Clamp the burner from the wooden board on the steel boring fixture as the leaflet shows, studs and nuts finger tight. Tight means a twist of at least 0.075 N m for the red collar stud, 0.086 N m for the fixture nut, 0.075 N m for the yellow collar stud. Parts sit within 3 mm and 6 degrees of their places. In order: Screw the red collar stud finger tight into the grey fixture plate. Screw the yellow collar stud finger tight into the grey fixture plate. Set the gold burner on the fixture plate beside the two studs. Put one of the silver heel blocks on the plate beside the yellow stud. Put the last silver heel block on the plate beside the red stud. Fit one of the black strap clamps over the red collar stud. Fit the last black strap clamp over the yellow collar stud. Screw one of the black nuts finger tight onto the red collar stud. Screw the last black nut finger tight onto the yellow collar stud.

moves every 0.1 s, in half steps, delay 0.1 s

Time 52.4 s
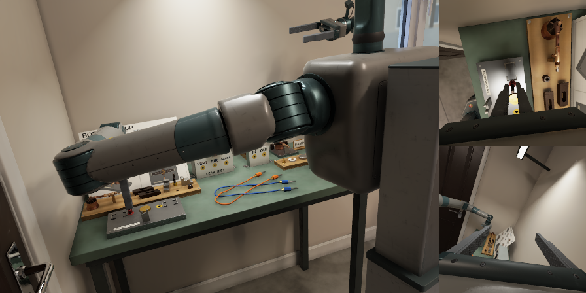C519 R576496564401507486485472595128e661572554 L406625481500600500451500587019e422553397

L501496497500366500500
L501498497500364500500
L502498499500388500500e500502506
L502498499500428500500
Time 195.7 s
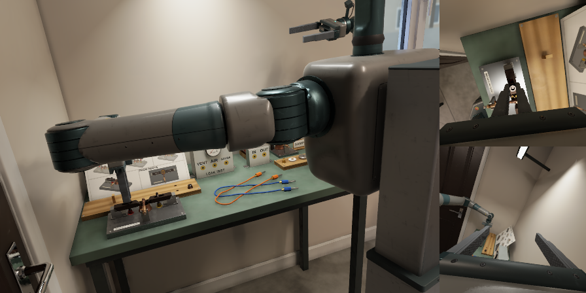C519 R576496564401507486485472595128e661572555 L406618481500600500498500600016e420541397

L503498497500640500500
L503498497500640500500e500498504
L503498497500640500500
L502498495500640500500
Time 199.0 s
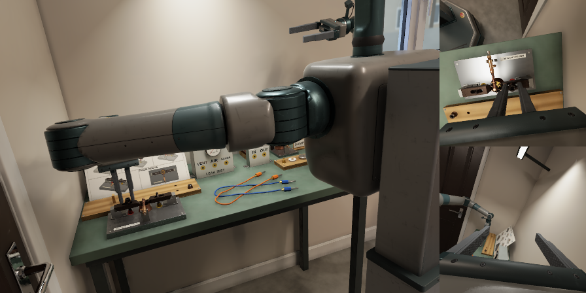C519 R576496564401507486485472595128e661572555 L406619480500600500408500461026e420540397

L504498499500370500500
L504498499500364500500
L502498499500362500500e499498509
L502496499500360500500
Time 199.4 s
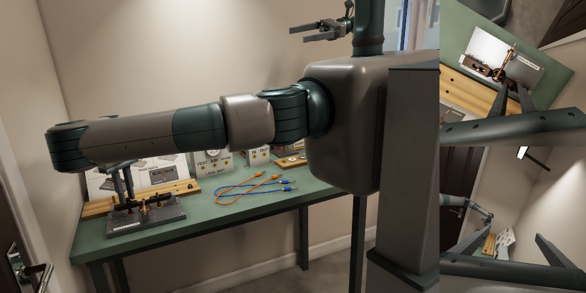C519 R576496564401507486485472595128e661572555 L406619480500600500460500408026e420541397

L502496499500360500500
L502498499500360500500
L501498497500360500500
L502498499502360499500
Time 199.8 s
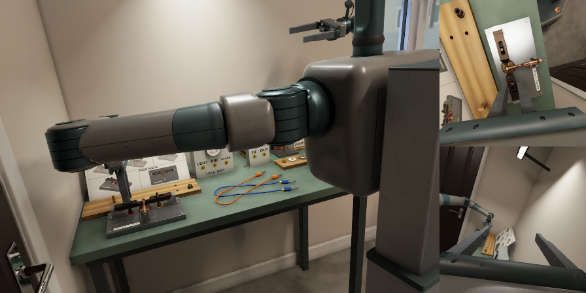C519 R576496564401507486485472595128e661572555 L406619480500600499539499408026e420541397

L502498499502360499500e500498504
L502498499500360500500
L501498497500360500500
L501498497500360500500
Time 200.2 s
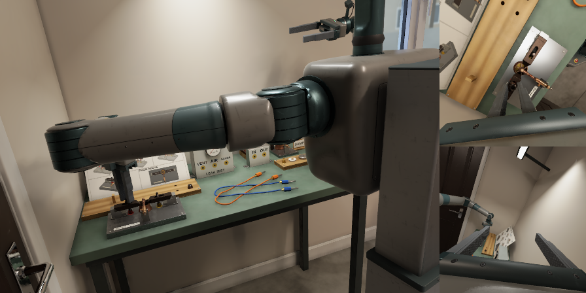C519 R576496564401507487485472595128e661572555 L406619481500600500593500464026e420540397

L503498497500360500500
L502498499500360500500e500498504
L502496499500360500500
L502496499500360500500
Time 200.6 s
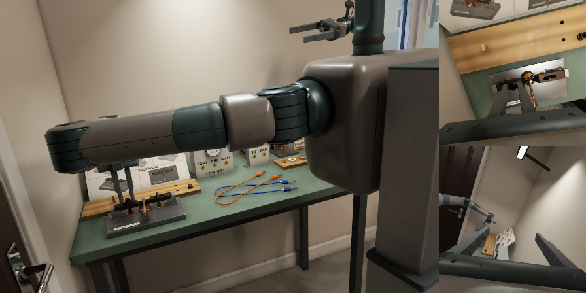C519 R576496564401507486485472595128e661572555 L406619480500600500591500542026e420541397

L504498499500360500500
L501498497498360501500
L501498497498360501500
L502498499500360500500e499498509
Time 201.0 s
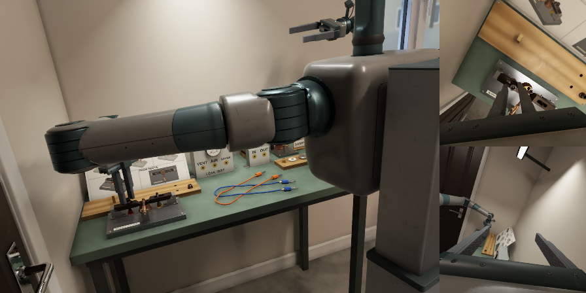C519 R576496564401507486485472595128e661572555 L406619480500600500532500595026e420541397

L502498499500360500500
L502498499500360500500
L502498499500360500500
L502498499500384500500
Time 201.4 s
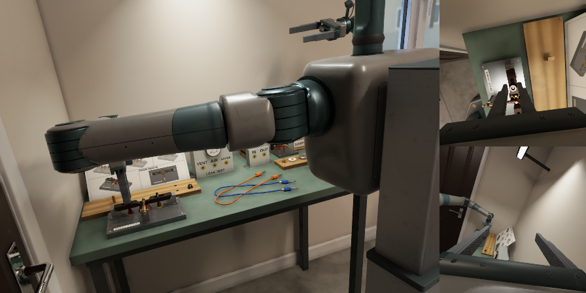C519 R576496564401507486485472595128e661572555 L406619480500600500454500589026e420541397

L502498499500426500500
hold
L501498497
L501498497500498500473
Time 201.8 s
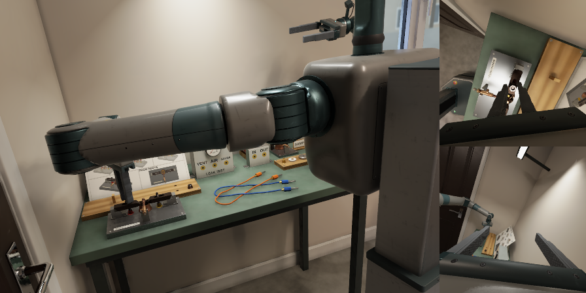C519 R576496564401507486485472595128e661572555 L406619480500600500428500569026e420541397

hold
hold
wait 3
L502498499500544500500
L502498499501590502500e500496504
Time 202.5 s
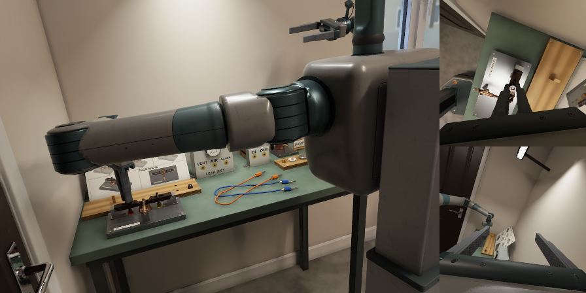C519 R576496564401507486485472595128e661572555 L406619480500600500428500570016e420541397

L502498499501626502500
L502498499501636502500
L503498497500638500500
L503498497500640500500
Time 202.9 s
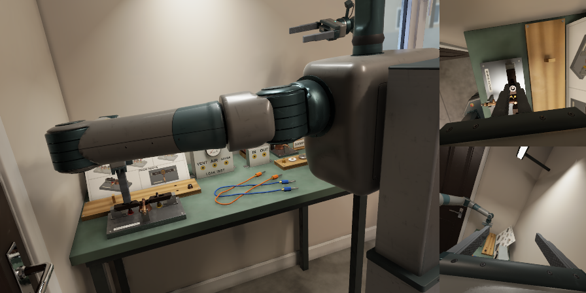C519 R576496564401507486485472595128e661572555 L406619481500600500488500599016e420541397

L503498497500640500500e500496504
L503498497500640500500
L503498497500640500500
L503498497500640500500
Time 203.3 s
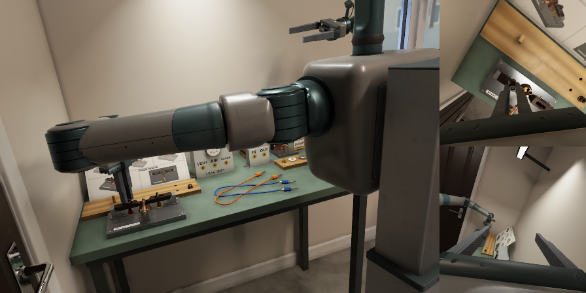C519 R576496564401507487485472595128e661572555 L406619481500600500563500577016e420541397

L502498495500640500500
L502498495500640500500
L502498495500640500500e500498504
L500498496500640500500
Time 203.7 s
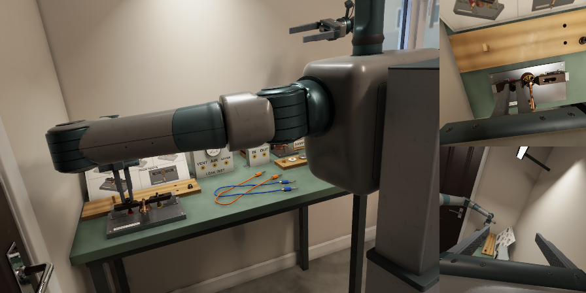C519 R576496564401507487485472595128e661572555 L406619481500600500600500508016e420541397

L500498496500640500500
L500498494500640500500
L500498494500640500500
L500498494500640500500e500498504
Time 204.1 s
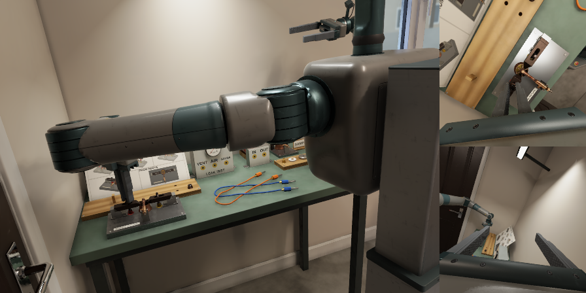C519 R577496564401507486485472595128e661572555 L406619481500600500575500433016e420541397

L498498494500640500500
L499498496500640500500
L499498496500640500500
L499498496500640500500e500496504
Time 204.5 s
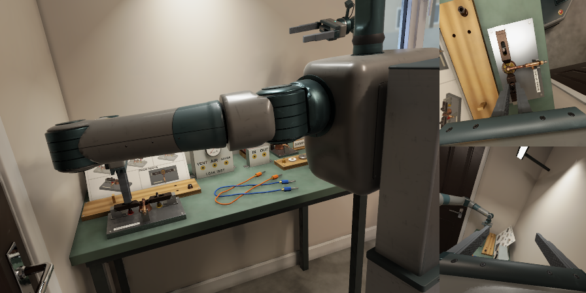C519 R577496564401507486485472595128e661572554 L406619481500600500504500400016e420541397

L499498496501640502500
L499498496501638502500
L499498496501638502500
L499498498500632500500
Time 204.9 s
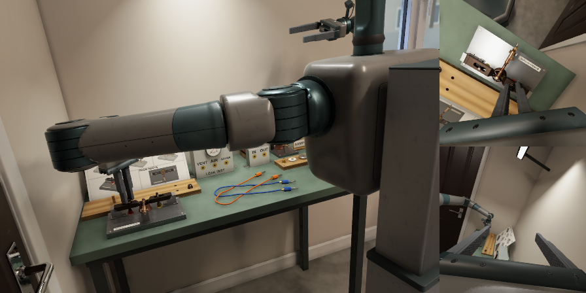C519 R577496564401507486485472595128e661572555 L406619480500600500431501428016e420540397

L499498498501596502500
hold
hold
L499498498500504500500
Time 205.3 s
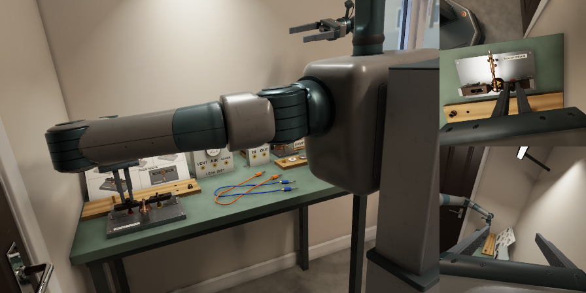C519 R576496564401507486485472595128e661572555 L406619480500600500404500471016e420541397

hold
hold
hold
L499498498501500502510
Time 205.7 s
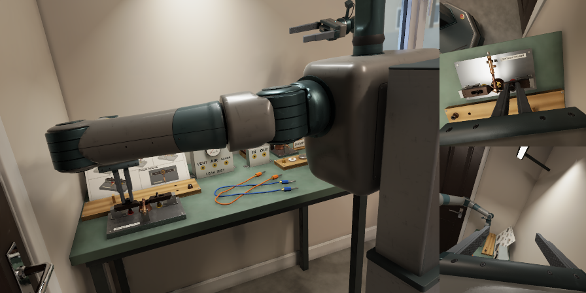C519 R577496564401507486485472595128e661572555 L406619480501600500404501472016e420541397

hold
hold
hold
L502496499500476500500
L502496499500432500500e499496509
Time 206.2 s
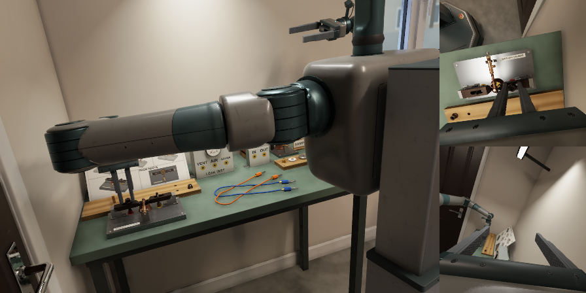C519 R576496564401507486485472595128e661572555 L406619480500600500404500472026e420541397

L502498499500394500500
L502498499500370500500
L504498499500362500500
L502498499500360500500
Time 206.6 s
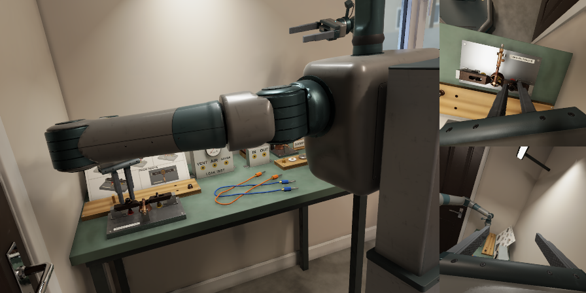C519 R576496564401507486485472595128e661572555 L406619480500600500443500418026e420541397

L502498499500360500500e499498509
L502498499500360500500
L502496499500360500500
L504498499500360500500
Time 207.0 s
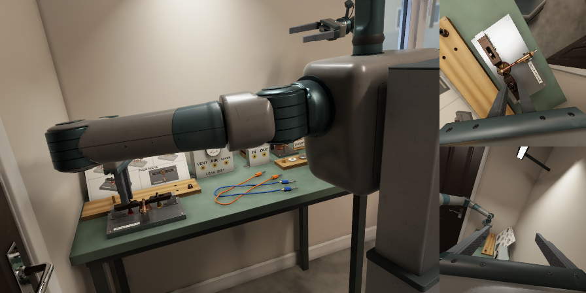C519 R576496564401507486485472595128e661572555 L406619480500600500510500401026e420540397

L502498499500360500500
L501498497500360500500e500498504
L501498497500360500500
L502496499501360502500
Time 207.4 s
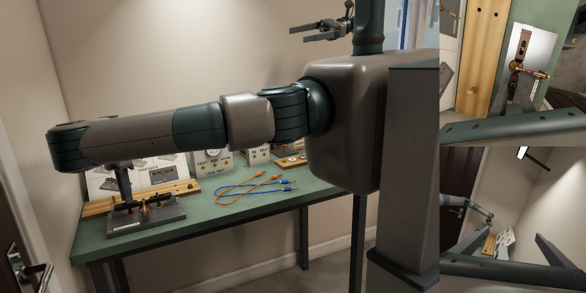C519 R576496564401507486485472595128e661572555 L406619480500600500585499447026e420540397

L502498499501360502500
L502498499500360500500
L501498497500360500500
L501498497500360500500e500498504
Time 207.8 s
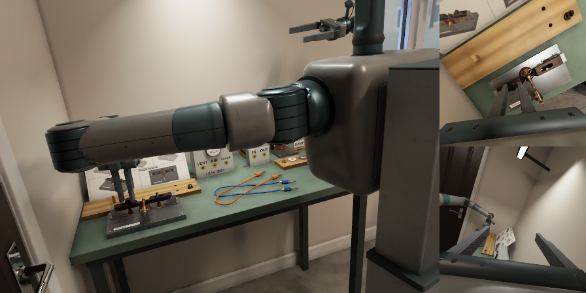C519 R576496564401507486485472595128e661572555 L406619480500600500597500524026e420541397

L502496499501360502500
L502496499501360502500
L504498499500360500500
L501498497500360500500
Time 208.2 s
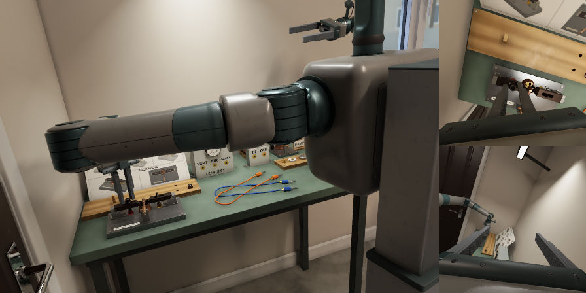C519 R576496564401507486485472595128e661572555 L406619480500600500550500587026e420541397

L501498497500360500500e499500509
L502498499500360500500
L502498499500360500500
L502498499500360500500
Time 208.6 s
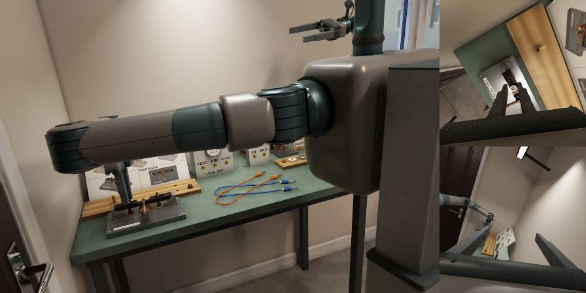C519 R576496564401507486485472595128e661572555 L406619480500600500482500598026e420541397

L502496499500384500500
L502498499500426500500
hold
hold
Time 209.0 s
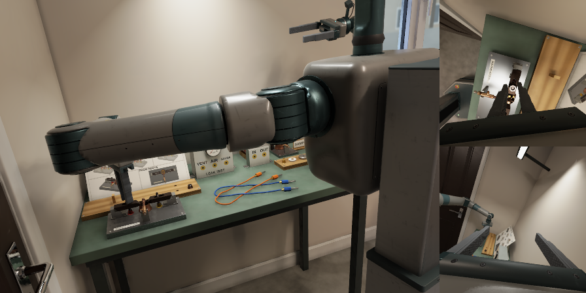C519 R576496564401507486485472595128e661572555 L406619480500600500429500571026e420542397

L502498499500500500473
hold
hold
hold
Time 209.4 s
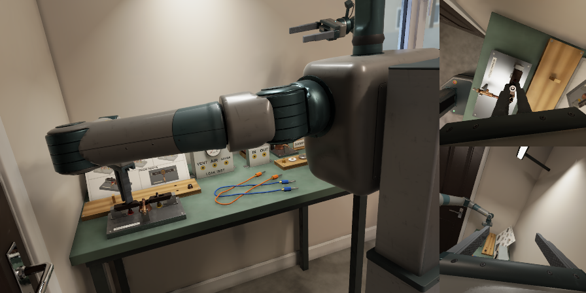C519 R576496564401507486485472595128e661572555 L406619480500600500428500569016e420542397

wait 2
L501496497500544500500e500494504
L501498497500588500500
L501498497500624500500
L501498497501636502500
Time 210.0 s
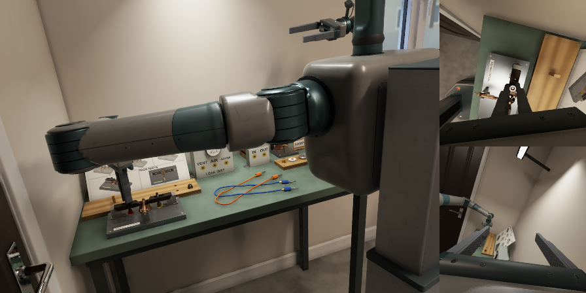C519 R576496564401507486485472595128e661572555 L406619481501600500451500587016e420541397

L503498497501640502500
L503498497500640500500e500496504
L503498497500640500500
L503498497500640500500
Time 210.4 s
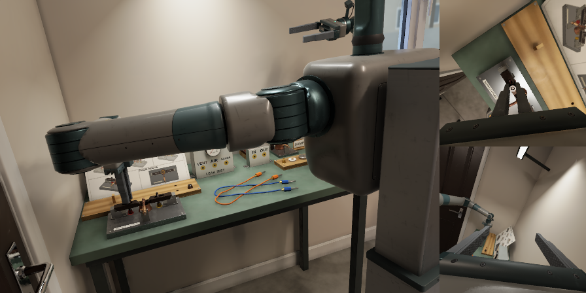C519 R576496564401507487485472595128e661572555 L406619481500600500528500596016e420541397

L503498497500640500500
L503498497500640500500
L502498495500640500500
L502498495500640500500e500498504
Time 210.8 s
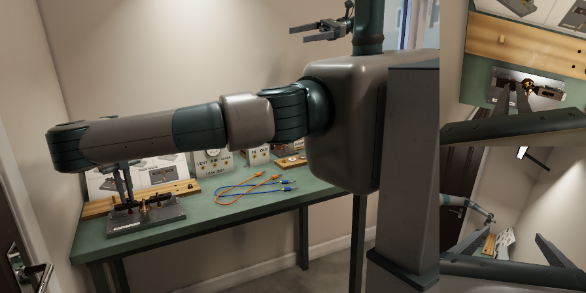C519 R576496564401507486485472595128e661572555 L406619481500600500589500546016e420541397

L502498495500640500500
L500498496500640500500
L500498496500640500500
L500498496500640500500
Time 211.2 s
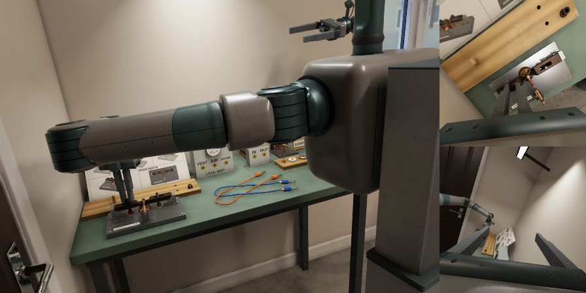C519 R577496564401507487485472595128e661572554 L406619481500600500595500468016e420541397

L500498496500640500500e500498504
L500498496500640500500
L499498496500640500500
L499498496500638500500
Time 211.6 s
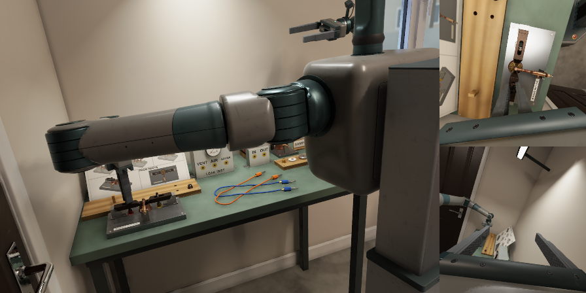C519 R577496564401507486485472595128e661572555 L406619481500600500543500409016e420541397

L499498496500638500500e500494504
L499498496500640500500
L499498496500640500500
L499498496501640502500
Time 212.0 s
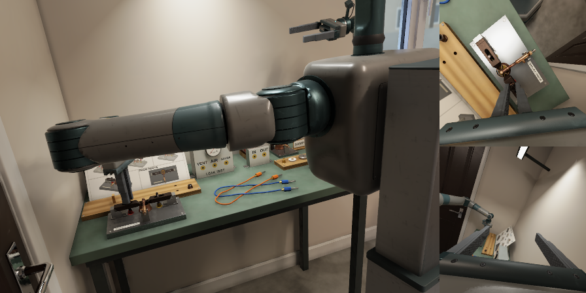C519 R577496564401507486485472595128e661572555 L406619481501600500465500407016e420540397

L499498496501640502500
L499498498501632502500
L499498498500596500500
hold
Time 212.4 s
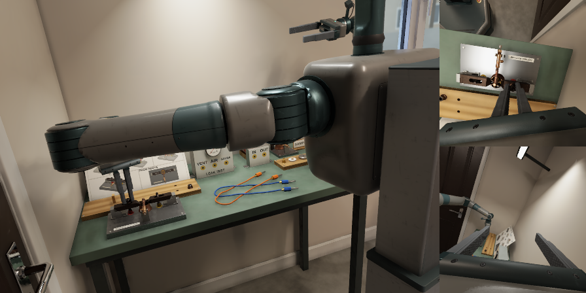C519 R576496564401507486485472595128e661572555 L406619480500600500409500459016e420541397

hold
L499496498501504502500
hold
hold
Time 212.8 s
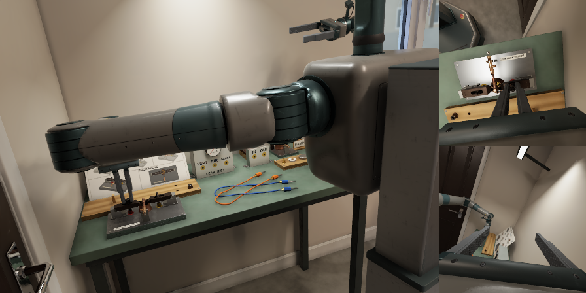C519 R576496564401507486485472595128e661572555 L406619480500600500404500472016e420541397

hold
L499496498500498500510
hold
hold
